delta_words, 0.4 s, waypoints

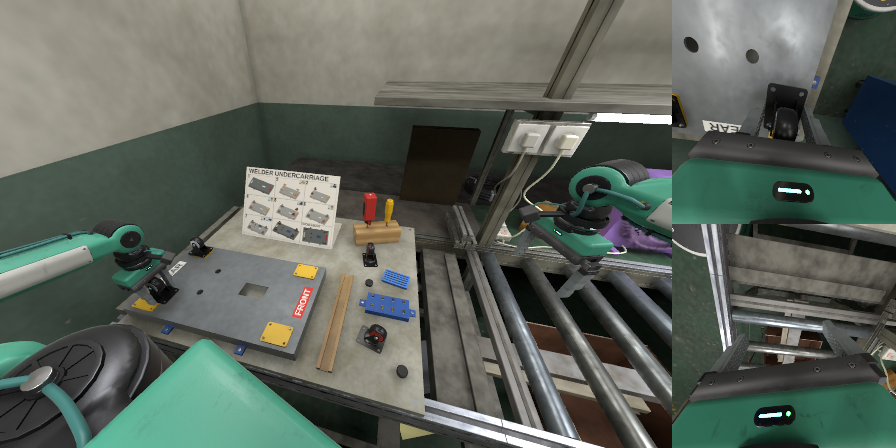R 452 377 341, 1 100 0, -8 0 100, 110. L -508 539 406, 0 100 0, -24 0 -97, 53. Base. Camera 641, 0 59 81, 100 0 0

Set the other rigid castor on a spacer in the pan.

R right 0 L left 64 down 25 away 8 ccw 1 close 11 B500500500
